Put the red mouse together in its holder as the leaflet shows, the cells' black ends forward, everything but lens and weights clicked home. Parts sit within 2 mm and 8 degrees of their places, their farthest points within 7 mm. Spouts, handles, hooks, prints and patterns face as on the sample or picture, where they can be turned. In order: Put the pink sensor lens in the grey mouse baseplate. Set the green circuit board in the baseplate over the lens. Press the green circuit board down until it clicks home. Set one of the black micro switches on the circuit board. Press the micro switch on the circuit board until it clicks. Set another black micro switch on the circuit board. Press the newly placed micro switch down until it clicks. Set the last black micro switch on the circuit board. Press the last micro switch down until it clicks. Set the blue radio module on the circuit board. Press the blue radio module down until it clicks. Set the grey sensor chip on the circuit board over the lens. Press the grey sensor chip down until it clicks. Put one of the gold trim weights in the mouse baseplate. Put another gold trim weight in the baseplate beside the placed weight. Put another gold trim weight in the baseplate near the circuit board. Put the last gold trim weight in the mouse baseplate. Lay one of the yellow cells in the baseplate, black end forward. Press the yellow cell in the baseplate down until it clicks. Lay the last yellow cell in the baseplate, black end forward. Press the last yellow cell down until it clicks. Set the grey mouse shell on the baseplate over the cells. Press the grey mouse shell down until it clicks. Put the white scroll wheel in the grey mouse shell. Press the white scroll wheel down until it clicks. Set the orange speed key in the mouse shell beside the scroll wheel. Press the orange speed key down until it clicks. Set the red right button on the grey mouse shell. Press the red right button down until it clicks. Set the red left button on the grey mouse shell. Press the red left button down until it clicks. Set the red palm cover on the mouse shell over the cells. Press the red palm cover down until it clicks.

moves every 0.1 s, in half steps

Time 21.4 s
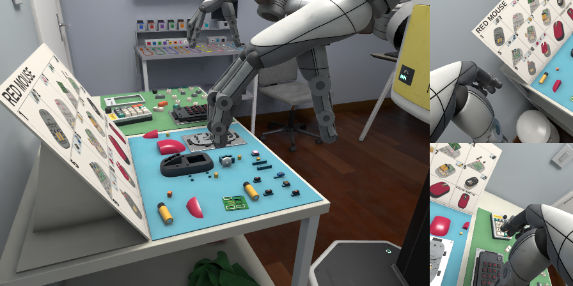C526 R499530465500600500400500501104t509490633i525612635m507613635r489613631e552507543 L516535330500600500600500499103t509510633i525388635m506387635r489387631e601527279

R503498502 L503498502
hold
R501500503
R501500503e500500500 L502498501e499498502
Re499496502 Le496496502
Re501494503 Le502496501
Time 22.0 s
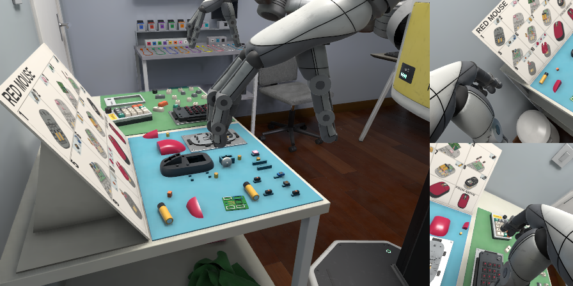C526 R499530465500600500400500501104t509490633i525612635m507613635r489613631e552506544 L516535330500600500600500499103t509510633i525388635m506387635r489387631e601527279

Re501494503 Le502494501
Re501492503 Le504492500
R503500502e501490503 L503500502e503492502
Re501488503 Le503490502
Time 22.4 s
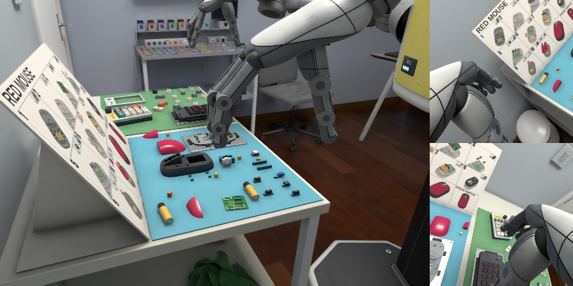C526 R499530465500600500400500501104t509490633i525612635m507613635r489613631e552504544 L516535330500600500600500499103t509510633i525388635m506387635r489387631e603525279

Re501488503 Le503488502
Re501488503 Le505488503
Re502484504 Le507486504
Re502484504 Le507486504
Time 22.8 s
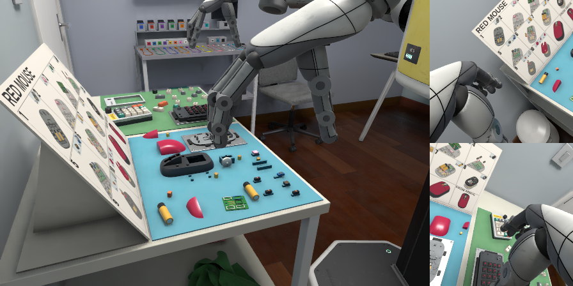C526 R499530465500600500400500501104t509490633i525612635m507613635r489613631e553500545 L516535330500600500600500499103t509510633i525388635m506387635r489387631e605522280

Re502484504 Le507486504
Re503484502 Le507484504
Re503480502 Le507482504
Re503482502 Le507486504
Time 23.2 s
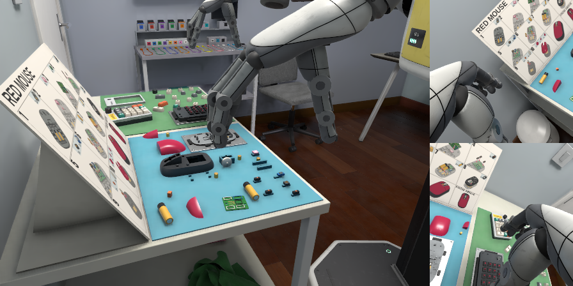C526 R499530465501600500400501501104t509490633i525612635m507613635r489613631e554496546 L516535330500600500600500499103t509510633i525388635m506387635r489387631e607518280

Re503484502 Le506488506
Re503484502 Le506486506
Re503484502 Le506484506
Re503484499 Le506486506
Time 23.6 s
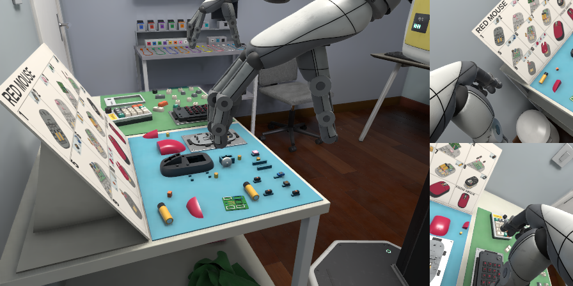C526 R499530466500600500400500501104t509490633i525612635m507613635r489613631e555492547 L516535330501600500600499499103t509510633i525388635m506387635r489387631e610515281

Re503484499 L502498501e505486507
Re503484499 Le505486507
Re504484500 Le505486507
Re504484500 Le505486507
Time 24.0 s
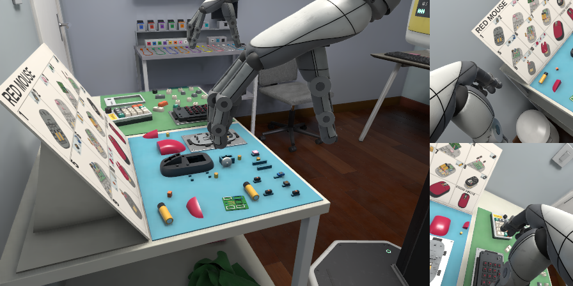C526 R499530465500600500400500501104t509490633i525612635m507613635r489613631e555489547 L516535330500600500600500499103t509510633i525388635m506387635r489387631e612512282

Re503484499 Le505484507
Re503484499 Le505486507
R502498501e504486498 Le504486509
Re504484498 Le506484510
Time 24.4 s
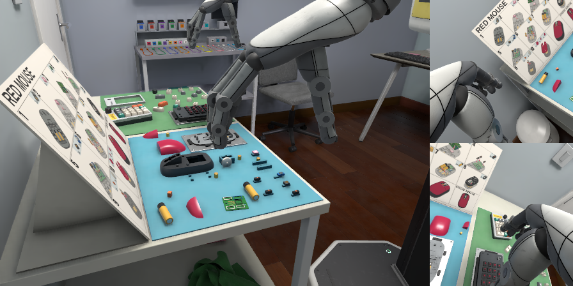C526 R499530465500600500400500501104t509490633i525612635m507613635r489613631e556485547 L516535330501600500600499499103t509510633i525388635m506387635r489387631e614508283

Re505484499 Le506484510
Re504486498 Le504488509
Re503490499 L502496501e500492507
Le497494505
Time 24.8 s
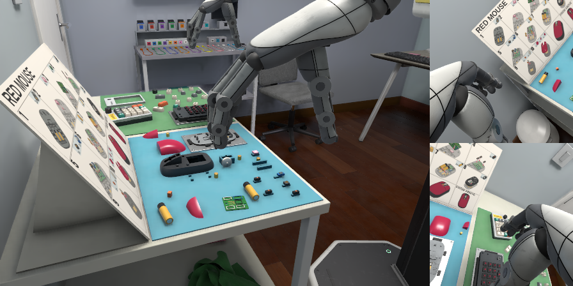C526 R499530465500600500400500501104t509490633i525612635m507613635r489613631e557482547 L516535330501600500600499499103t509510633i525388635m506387635r489387631e616505285

R501496503
Re501496498 Le498496503
L503496502
hold
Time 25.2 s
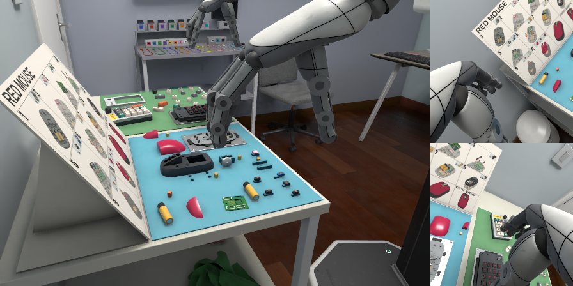C526 R499530465500600500400500501104t509490633i525612635m507613635r489613631e557481547 L516535330500600500600500499103t509510633i525388635m506387635r489387631e616504285

hold
hold
B501500500
B507501500
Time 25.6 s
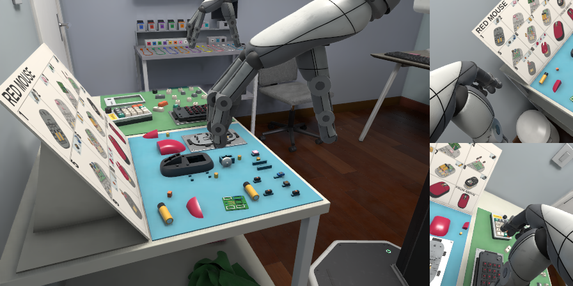C526 R499530465500600500400500501104t509490633i525612635m507613635r489613631e557481547 L516535330500600500600500499103t509510633i525388635m506387635r489387631e616504285

B518502500
B531504500
B540505499
B544505499
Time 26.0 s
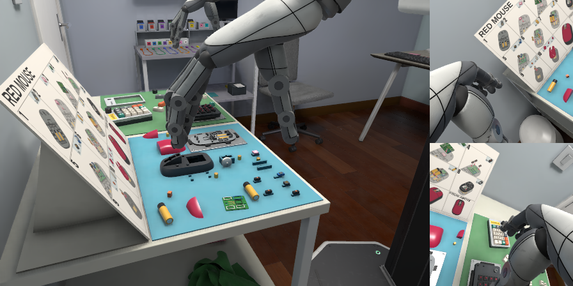C526 R485530464500600500400500501104t509490633i525612635m507613635r489613631e546481546 L502535329500600500600500499103t509510633i525388635m506387635r489387631e604504284

B543505499
B536504500
B526503500
B512501500
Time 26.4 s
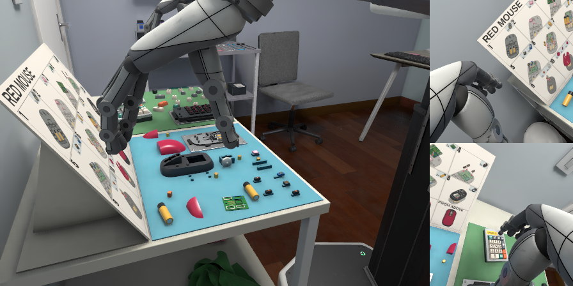C526 R471530463501600500400501501104t509490633i525612635m507613635r489613631e531481545 L488535327501600500600499499103t509510633i525388635m506387635r489387631e589504282

hold
hold
hold
R497502501
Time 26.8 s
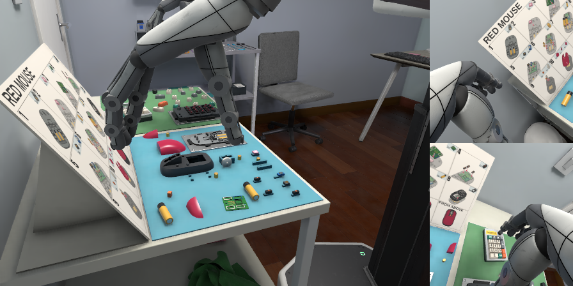C526 R473529463500600500400500501104t509490633i525612635m507613635r489613631e530481545 L489534328500600500600500499103t509510633i525388635m506387635r489387631e589504282

hold
hold
hold
hold
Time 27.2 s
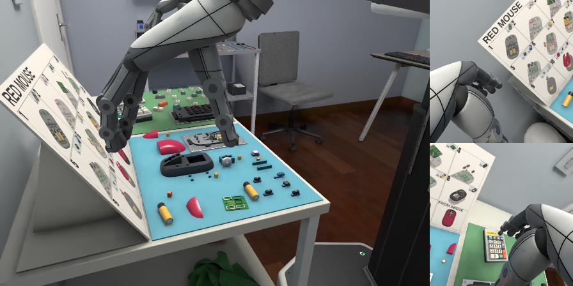C526 R472530463500600500400500501104t509490633i525612635m507613635r489613631e530481545 L488535328501600500600499499103t509510633i525388635m506387635r489387631e588504282

hold
Li498500500m499513500r500505501
Li495500500m499542489r499529498
Li493500500m499560463r499563474
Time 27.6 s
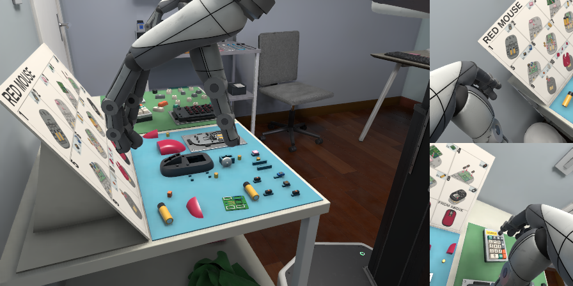C526 R472530463500600500400500501104t509490633i525612635m507613635r489613631e530481545 L488535328500600500600500499091t509510633i521388635m506417630r487406631e588504282

Li494500500m501548448r501562447
Li496500500m501523458r505535447
Lm501505481
Lm500501494r499501488
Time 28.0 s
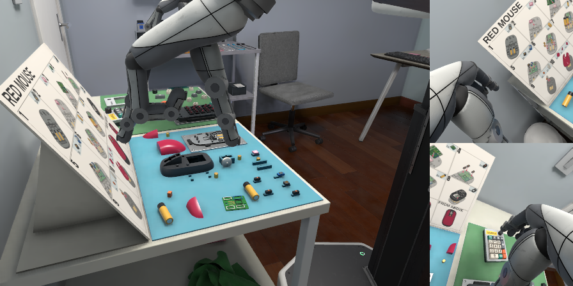C526 R472530463500600500400500501104t509490633i525612635m507613635r489613631e530481545 L488535328500600500600500499073t509510633i516389635m506453582r489456575e588504282

Lm500500498r500500495
hold
Ri498500500m499486499r500495501
Ri495500500m498458489r499471498
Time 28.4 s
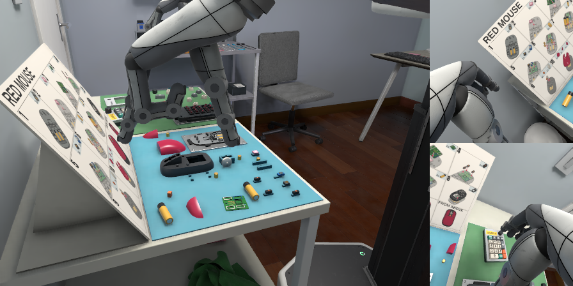C526 R472530463500600500400500501102t509490633i524612635m506604635r489610632e530481545 L488535328500600500600500499072t509510633i516390635m506453580r489456572e588504282

Ri493500500m499440463r499437474
Ri494500499m501452449r501438447
Rm502477458r505466447
Rm501495480r503493469
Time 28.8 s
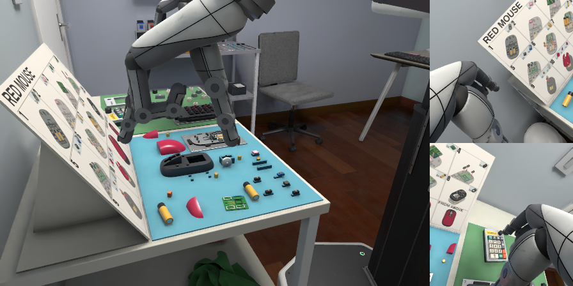C526 R472530463500600500400500501072t509490633i517608636m506547583r490544579e530481545 L488535328500600500600500499072t509510633i516390635m506453580r489456572e588504282

Rm501499494r499498490
Rr500499495
Rt501505501i499500500m500500499 L505498507500502500500t501495501i500503501
R502496501t501508501i499497500 L513500517500506500500t501492501i500506501
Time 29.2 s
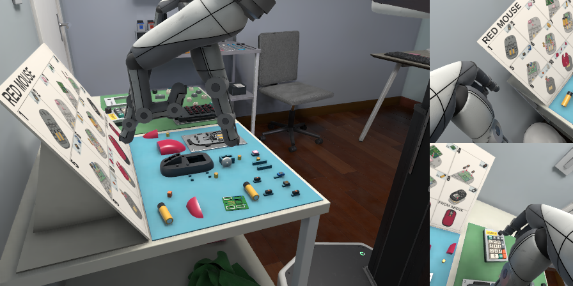C526 R472530463500600500400500501068t509493634i516607636m507547580r489543572e530481545 L489535328500600500600500498069t509507634i516391635m506453580r489456572e588504282

R502492501t502510501i500493500 L527504534500512500500t502490500i500509500
R503490502t502510500i500491500 L545508558500522500500t502490500i500510500
R503492502t502510500i500491499 L559512578500530500500t502490499i500509499
Rt502509497i500491496 L568520590500534500500t502490496i500510496
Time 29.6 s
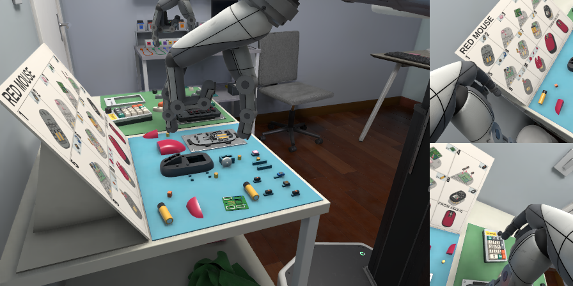C526 R472528463500600500400500501050t511506634i516596636m507547580r489543572e530480545 L498537341500600500598500481049t511494634i516404635m506453580r489456572e591505283

Rt502509494i500490493 L562522584500530500500t503490493i500510492
Rt503510490i500490490 L544518560502522501500t503490490i500510490
Rt502510490i500491491 L526512536502514501500t502490492i500509492
R502498501t502510494i500491495 L521508524501510498500t502490495i500510495
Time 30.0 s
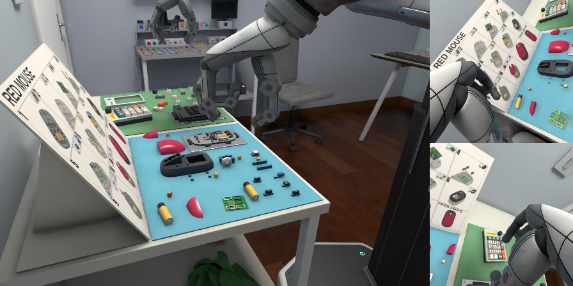C526 R472528463500600500400500501030t514519623i516582624m507547580r489543572e530480544 L506541352499600500594500467029t514481623i517418624m506453580r489456572e594509284

Rt500504500i500499500 L519508523501508498500t502492498i501510498
Rt500510500i502489497m500500498r500500498 L516508528500510500500i501510500e491498499
Rt499495501i500497499m500500501r500500499 L512506539501512503500i501510500e459412463
Rt500498498m500500501 L516506532499510502500t500497500i500505500e429314436
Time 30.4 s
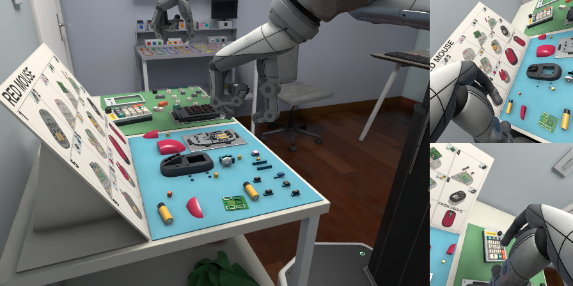C526 R472528463500600500400500501022t515522624i517575623m507547580r489543571e530480545 L509543359499600499591501459017t516475622i518430624m506453580r489456572e590503282

Rt500497499m500500501r500500501 L521512519501508498500t501495500i501504500e420292451
Rt501502499 L525512512502506497500t500496500i500502500e433338480
Rt501504500 L524510514504506498500t501496500e450398499
Rt501510498i502490497m500500499r500500499 L522508517503508499500t501496500e459438507
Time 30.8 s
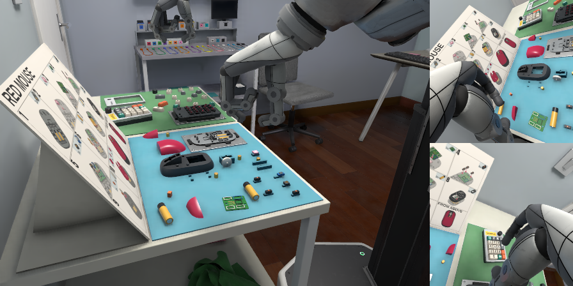C526 R472528463500600500400500501023t515523622i517577623m507547580r489543571e530480545 L513546362500600499590500456011t516470622i518432624m507453580r489456572e577470276

Rt500501500i500500501m500501500r499500500 L520510521503510499500t500500501e464466510
Rt500501500i500502501m500500501r499500500 L519512523501510498500t500495499i501507498m500500499r500500499e466482511
Rt500498501m500500501r500500501 L518512522500508500500t500499500i500501500m500500501r500501500e472492509
Rt500499500 L513506514t500496499i500503499m500500501
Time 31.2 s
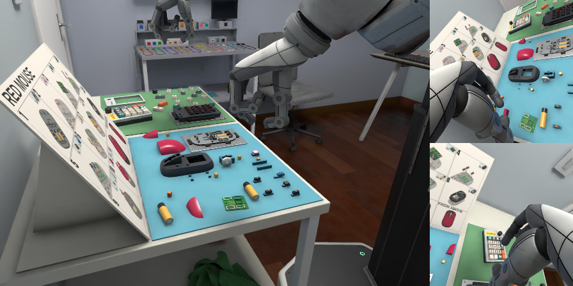C526 R472528463500600500400500501020t516526622i517576624m507547581r489543571e530480544 L517548366500600500587500450006t517466622i519435623m507453579r489456571e571465277

Lt500500501i500497501m500500501
hold
Lr500499500
hold
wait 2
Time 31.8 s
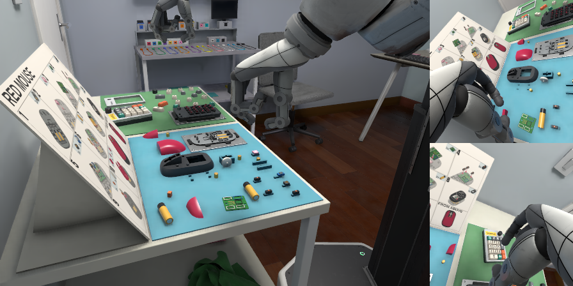C526 R472528463500600500400500501021t515525622i517577624m507547581r489543572e530480545 L517549367500600500586500450007t517466623i519433624m507453580r489456572e570466277

R503496502 L503496502e489486503
hold
R502498504
hold
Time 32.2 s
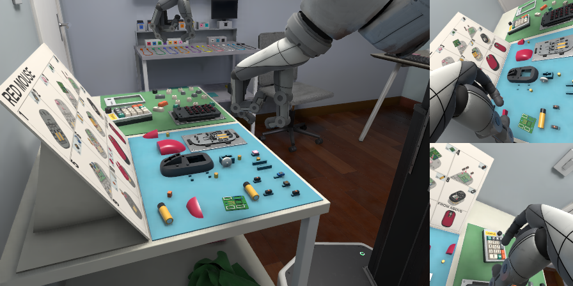C526 R472528463500600500400500501021t515525622i517577624m507547581r489543572e530480545 L518548367499600500586500450007t517466623i519433624m507453580r489456572e569464278

hold
R504498500
R507502495497500498500
R515506486490500494500e499502497
R525512473481502489500e500500500
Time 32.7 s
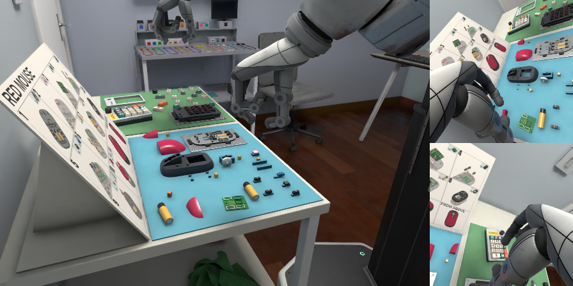C526 R473529462502600497400502501021t515525622i517577624m507547581r489543572e530480545 L518548367500600500586500450007t517466623i519433624m507453580r489456572e569464278

R534516462473504482500e501500503
R544516452465506477500e502502501
R552514442457510471500e504504505
R560508433448514463500e506504506
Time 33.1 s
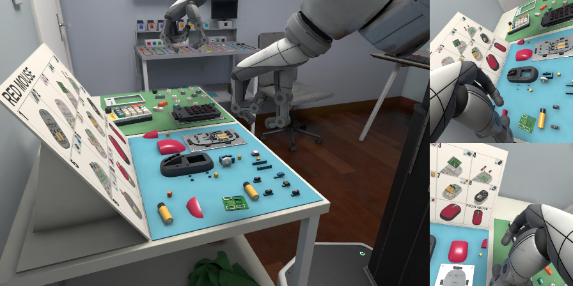C526 R482532450517595473402519504021t515525622i517577624m507547581r489543572e531480545 L518548367500600500586500450007t517466623i519433624m507453580r489456572e569464278

R563500428443522455500e506504506
R561488427438530448500e506504506
R552472426431540439500e508504507
R535456432429550431500e510506510
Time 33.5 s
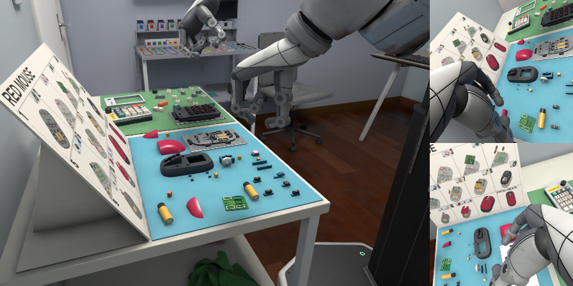C526 R495529432536563431417555507021t515525622i517577624m507547581r489543572e532480547 L518548367500600500586500450007t517466623i519433624m507453580r489456572e569464278

R512444443428558424500e511510509
R488436454428568417500e511512509
R459430472427576410500e514510512
R435428493427582402500e515514511
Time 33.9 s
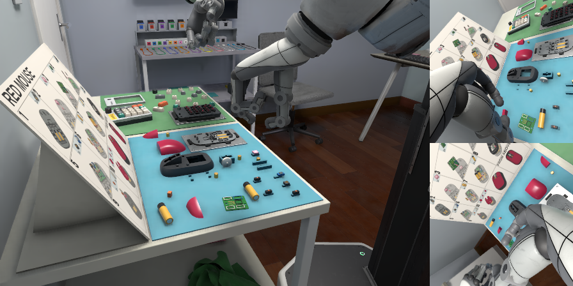C526 R492514421513501401464593497021t515525622i517577624m507547581r489543572e534481549 L518548367500600500586500450007t517466623i519433624m507453580r489456572e569464278

R419432516426586397500e520520514
R413444535424586391500e522524515
R412458553423586389500
R422480568424584384500
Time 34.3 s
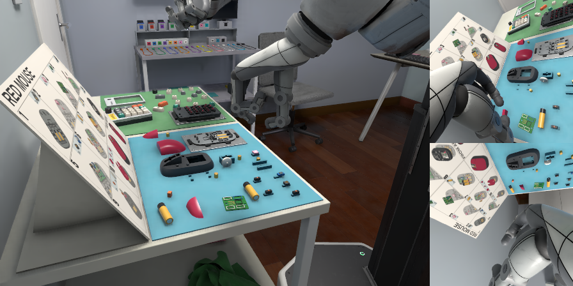C526 R471500427440471425523583449021t515525622i517577624m507547581r489543572e537483552 L518548367500600500586500450007t517466623i519433624m507453580r489456572e569464278

R438502575424580384500
R457530579428576385500
R479554576433572388500e528532512
R503574571439568389500e530532513
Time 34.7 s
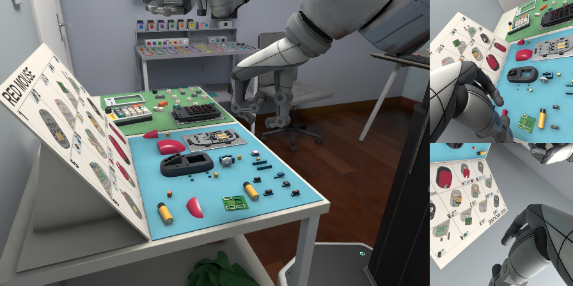C526 R459507445404516477526519405021t515525622i517577624m507547581r489543572e543488555 L518548367500600500586500450007t517466623i519433624m507453580r489456572e569464278

R527586562446564393500
R544590551456562401500
R561586542465558408500
R572580535471552414500e520514509
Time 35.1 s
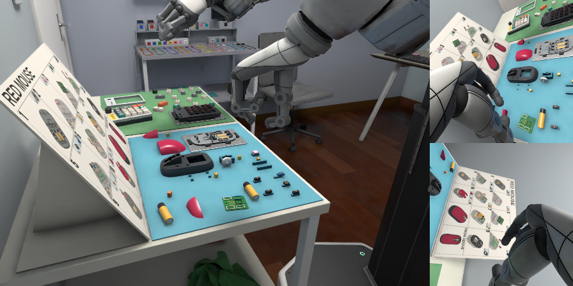C526 R468529457434575499480482404021t515525622i517577624m507547581r489543572e548492558 L518548367500600500586500450007t517466623i519433624m507453580r489456572e569464278

R577568526478544422500e516514505
R577558519485538434500
R573546514491532444500
R565534512495526453500
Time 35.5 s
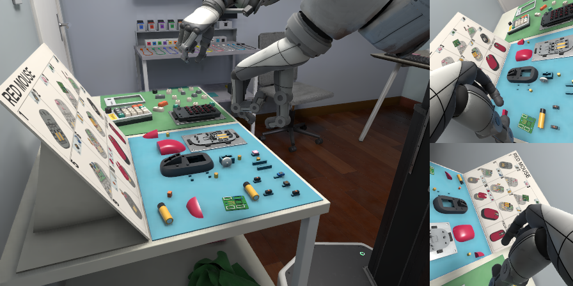C526 R484542461474597501448487415021t515525622i517577624m507547581r489543572e552494560 L518548367500600500586500450007t517466623i519433624m507453580r489456572e569464278

R552524509496520463500e506506501
R538516506497514473500
R523508504500508484500
R511502502
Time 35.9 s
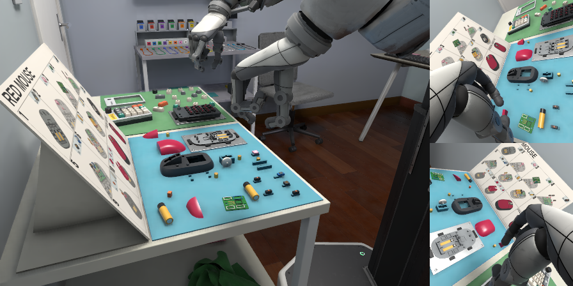C526 R495547463500600500435500424021t515525622i517577624m507547581r489543572e553495560 L518548367500600500586500450007t517466623i519433624m507453580r489456572e569464278

hold
hold
hold
R508508507497506501500 L504504514500506500500
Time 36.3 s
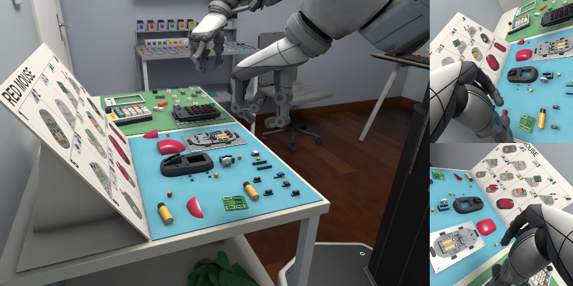C526 R495547463500600500435500424021t515525622i517577624m507547581r489543572e553495560 L518548367500600500586500449007t517466623i519433624m507453580r489456572e569464278

R515522511495512501500 L505512531503510499500
R524542518491518504500 L509524556503518499500
R532562525489524507500 L512536576505524499500
R536578530488528509500 L514546591505530499500
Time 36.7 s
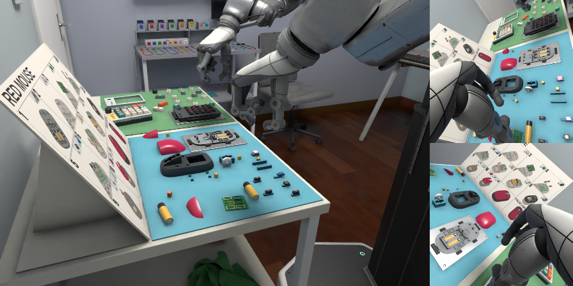C526 R500558467496600494424493435021t515525622i517577624m507547581r489543572e564504562 L519555380501600503578501437007t517466623i519433624m507453580r489456572e562472281

R539584529488528509500 L515552599505532499500
R534580524491526508500 L514556600505534499500e429568558
R528568519494520506500 L514558596506534497500e431558564
R518548513495514504500 L512558590506530497500e440556564
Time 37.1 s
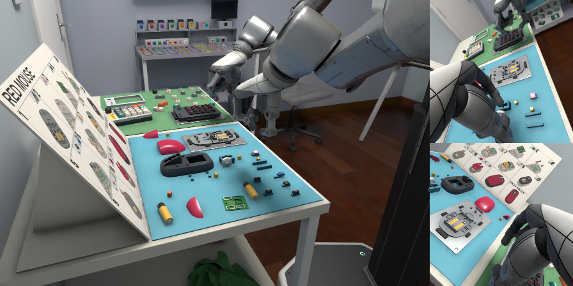C526 R506573471491599488415486449021t515525622i517577624m507547581r489543572e584519560 L522567401504600506560502420007t517466623i519433624m507453580r489456572e548487293

R510530506498508503500 L512556583506528497500e450552563
R506512501499504502500 L509552572505524499500e459546559
L509546561504520498500
L508534542503514499500
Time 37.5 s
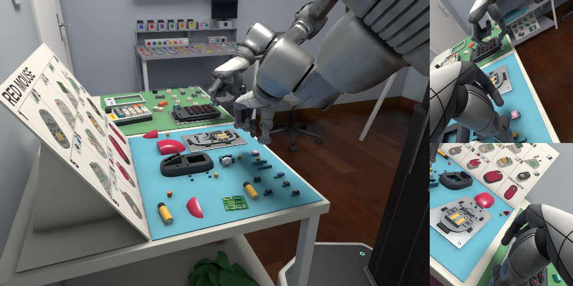C526 R507576472489599488414485452021t515525622i517577624m507547581r489543572e589523559 L524578416507599508546504411007t517466623i519433624m507453580r489456572e538497306

L505518524503508499500
L505508512
hold
hold
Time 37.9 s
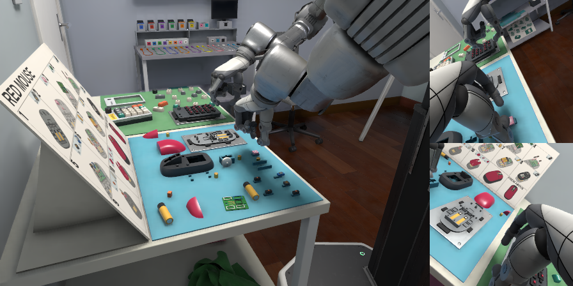C526 R507576472489599488414485451021t515525622i517577624m507547581r489543572e589523559 L524580418508599509544504410007t517466623i519433624m507453580r489456572e536499309

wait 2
L501498498
R501498498 L502498497
hold
R501500498 L502500497
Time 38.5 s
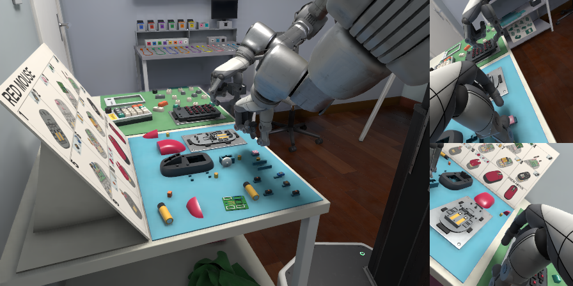C526 R507576472489599488414485451021t515525622i517577624m507547581r489543572e589523559 L524580418508599509544504410007t517466623i519433624m507453580r489456572e537499309

hold
R501498498
hold
L502504501
L502510501500502500500
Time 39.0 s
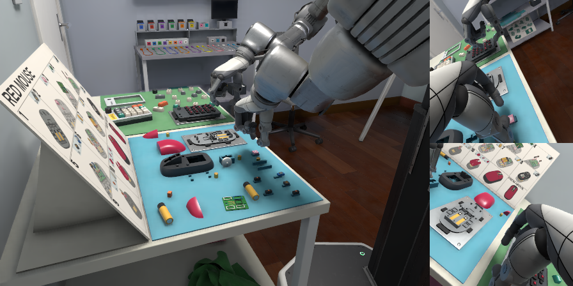C526 R506576472489599488414485451021t515525622i517577624m507547581r489543572e589523559 L524580418508599509544504410007t517466623i519433624m507453580r489456572e537499309

L503518499
L501524498
L501526498
L501522498
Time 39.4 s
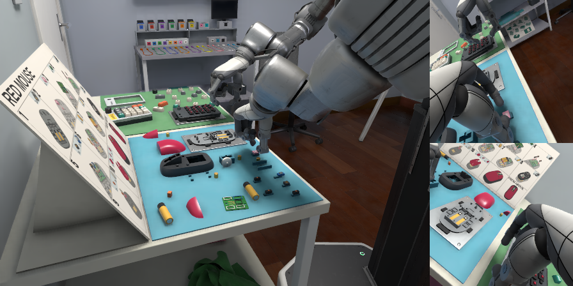C526 R506576472489599488414485451021t515525622i517577624m507547581r489543572e589523559 L524585418508599508543504410007t517466623i519433624m507453580r489456572e538502310

L503514499
L502506501
hold
hold
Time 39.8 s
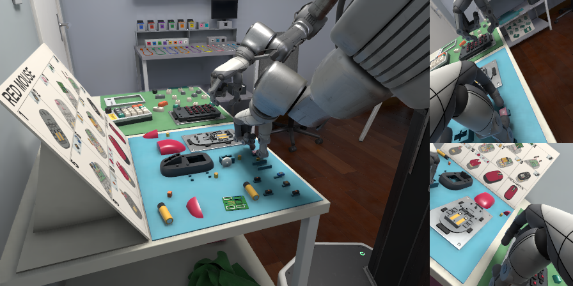C526 R506576472489599488414485451021t515525622i517577624m507547581r489543572e589523559 L524588418508599508543504410007t517466623i519433624m507453580r489456572e539504310

hold
L501500498t501495500i500504500
Lt501494500i500505500
Lt501494500i500505500
L500498500t501494500i500505500
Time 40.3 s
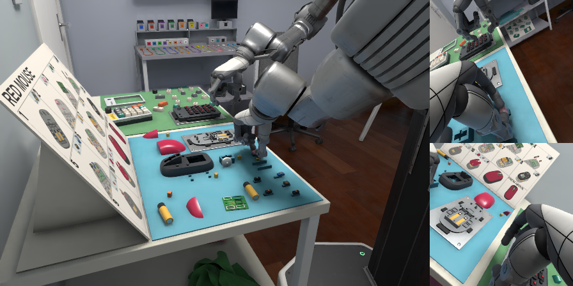C526 R506576472489599488414485451021t515525622i517577624m507547581r489543572e589523559 L524588418508599509543504410000t518461623i519436624m507453580r489456572e539504310

Lt500499499i500501499
Lt501496498i501504498m500500499r500500499
Lt500496498i501505497m500500497r500500497
Lm500500496
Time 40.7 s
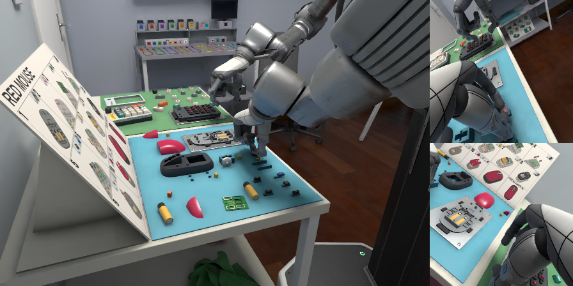C526 R506576472489599488414485451021t515525622i517577624m507547581r489543572e589523559 L524588418508599509543504410000t518461623i519437624m507453578r489456570e539504310

Lr500500497
Lm500500497r500500497
Lm500500497r500500497
hold
